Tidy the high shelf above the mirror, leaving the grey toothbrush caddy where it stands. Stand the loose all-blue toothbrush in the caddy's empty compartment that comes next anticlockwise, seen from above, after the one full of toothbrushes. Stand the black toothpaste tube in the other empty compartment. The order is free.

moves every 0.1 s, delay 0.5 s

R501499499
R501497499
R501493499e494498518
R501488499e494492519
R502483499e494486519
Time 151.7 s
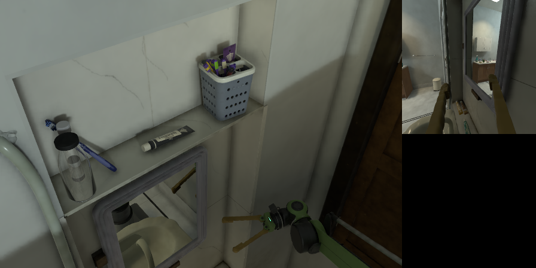C539 R520770443405509471470478593096e616706336

R501478499e494484518
R501474499e495483516
R501475499e494483517
R502476499e494483518
R501477499e494483518
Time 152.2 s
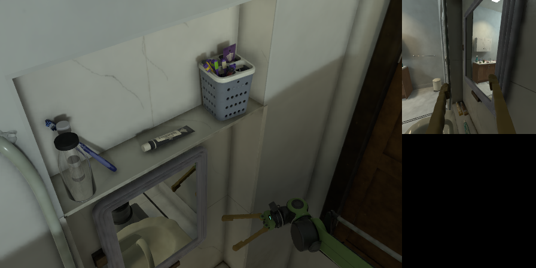C539 R520766443405509471470478593096e616701336

R501478499e494483519
R501478499e494483519
R501479499e494483520
R501479499e494483520
R501478500e494483520
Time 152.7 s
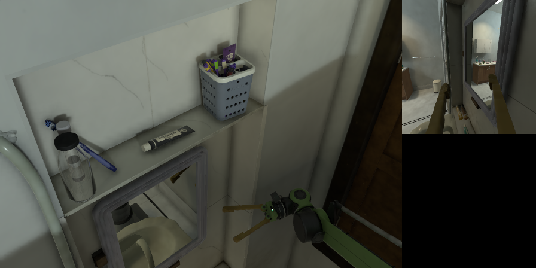C539 R520753443405509471470478593096e616690335

R502477499e494483520
R502478499e494483519
R501478499e494483520
R501477499e494483520
R501478499e494483520
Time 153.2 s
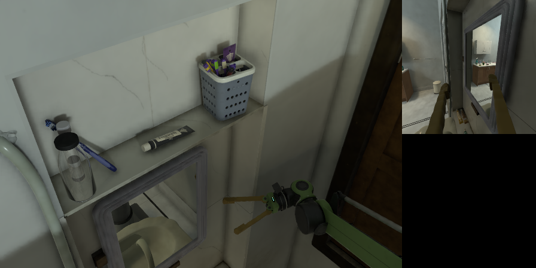C539 R520741443405509471470478593096e616678335

R502479499e493483521
R501478499e493483520
R501480499e493484521
R501484499e493485523
R502490499e493491523
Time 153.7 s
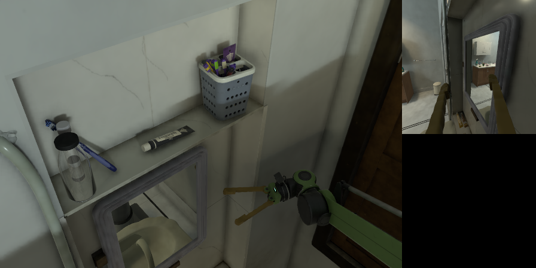C539 R520730443405509471470478593096e616666335

hold
R501498499
hold
hold
hold
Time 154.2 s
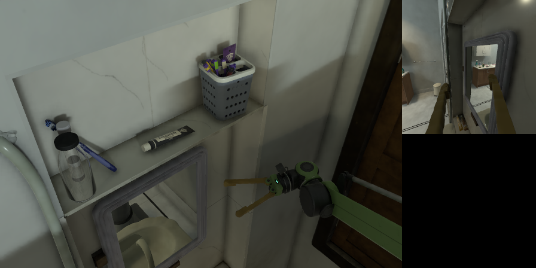C539 R520721443405509471470478593096e616656336

R503495492505497501500
R505492483511492501500
R507487470520486501500
R509483460529481502497
R509480454533477502500
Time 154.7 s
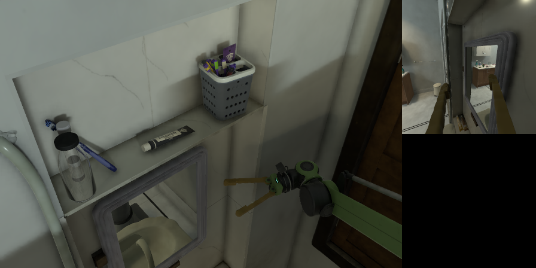C539 R520721443405509471470478593096e616656336

R508478453534476501497
R504476458534475501500
R500472462534475501500
R495469468534475500500
R490465472534475498500
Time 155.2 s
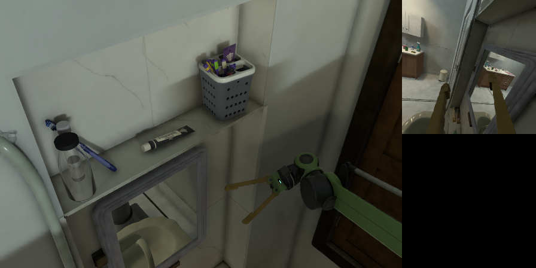C539 R523714427415523452448443564093e618655326

R486462476533475497497
R483460479533475498500
R481459481533476498500
R480459482533476497500
R479459486532475497500
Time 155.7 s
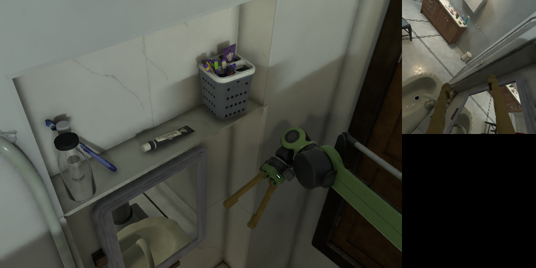C539 R521699408442560445434426489092e623654311

R477459490531475496500
R475459494531474494500
R473460498530473493497
R471461503529473491500
R470461507529473490497
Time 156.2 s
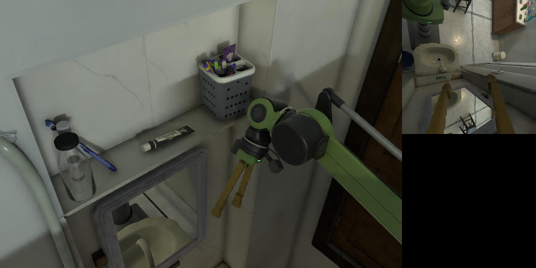C539 R510677398469591473452460422089e624654311

R468463509528473490500
R468465510526475490500
R468470511523478490500
R467476512520481492500
R468483512517485494497
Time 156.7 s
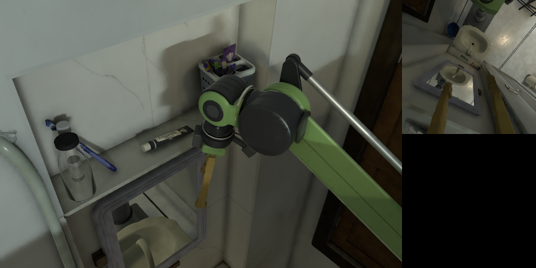C539 R495655399488598517499517401086e611655321

R472487512513488496500
R479491509509492498500
R486495506506495499500
R495497501
R499499499
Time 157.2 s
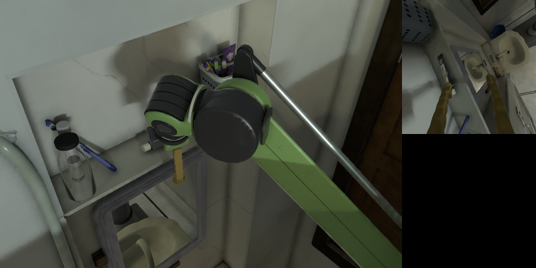C539 R478641404490587549539548422085e595658325

hold
hold
hold
hold
R501499497
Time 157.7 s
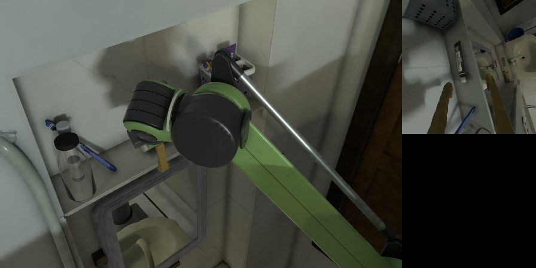C539 R470637408488581558549555433083e586660327

R502498496
hold
hold
hold
hold
R500502500499500498500
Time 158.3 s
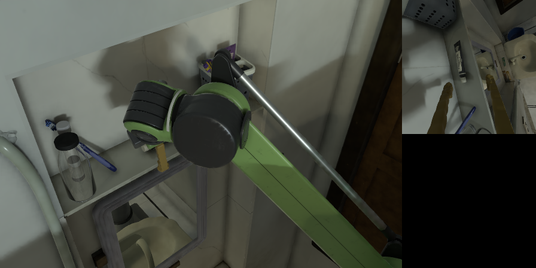C539 R470638408487581558549556433083e587660327

R498507503497500497500
R496514508494499495500
R496517510492499493500
R497516509493499494500
R498515507496499496492
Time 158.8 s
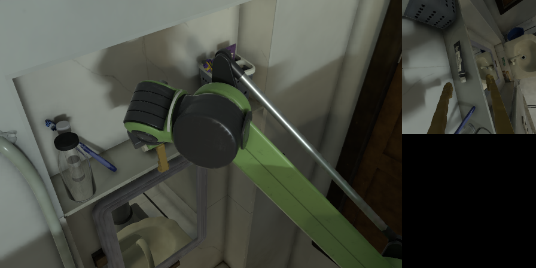C539 R470638408488581557550555433083e586660327

R503511503497499497500
R503507501498498498481
R501504499499495499500
R505499495499493500482
R508496494500492500500
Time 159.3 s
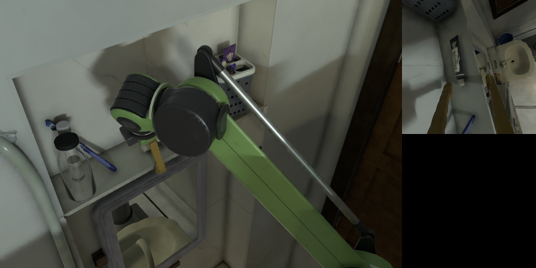C539 R467647413495588548556542428083e577664333

R506496496500491500483
R506496495500489500500
R508495494500488500483
R509496495500487499500
R508497495500486499488
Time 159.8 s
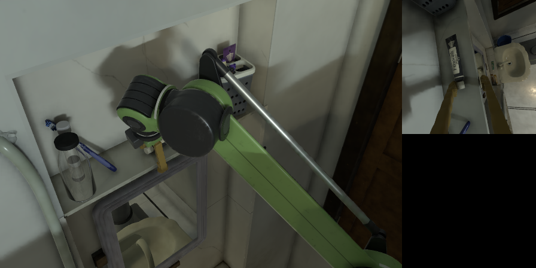C539 R469649413493589545563539433052e582662332

R509498496500485500500
R509498496499485500496
R506499497499489500500
R503500498500493500500
hold
